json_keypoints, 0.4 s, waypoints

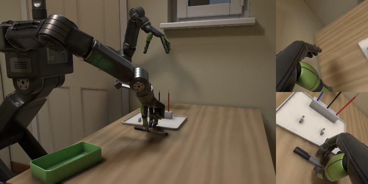R 556 -94 25, -1 0 -100, 27 96 0, 28, tips 15 25 124, 24 68 125, 6 68 125, -10 40 66, -21 39 60. L 511 263 312, 0 0 -100, -100 0 0, 96, tips 15 12 123, 21 -106 124, 4 -106 125, -13 -107 122, -28 -104 102. Base. Camera 763 -985 317, -27 95 -17, 96 27 -2
{"right": {"points": [558.1, -94.4, 144.9, 550.1, -117.1, 25.0, 562.8, -71.1, 24.9], "thumb": [15.3, 25.4, 124.3], "index": [23.7, 68.2, 125.2], "middle": [6.0, 68.1, 125.1], "ring": [-10.3, 40.2, 66.1], "little": [-21.3, 39.4, 59.6]}, "left": {"points": [511.2, 262.9, 432.0, 452.9, 262.7, 312.2, 568.9, 262.8, 311.9], "thumb": [15.0, 12.0, 123.1], "index": [21.1, -105.6, 124.2], "middle": [4.0, -106.2, 125.3], "ring": [-12.6, -106.9, 121.5], "little": [-28.2, -104.4, 102.2]}, "base": [0.0, 0.0, 0.000]}

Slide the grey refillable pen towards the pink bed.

{"right": {"points": [558.0, -94.6, 131.0, 550.2, -117.2, 11.1, 562.9, -71.4, 11.0], "index": [24.4, 67.6, 125.2], "middle": [6.0, 68.1, 125.0], "ring": [-10.4, 40.2, 66.2], "little": [-21.0, 39.4, 59.6]}, "left": {"points": [511.3, 262.8, 432.0, 452.9, 262.7, 312.2, 568.9, 262.8, 311.8]}, "base": [0.1, 0.2, 0.000]}
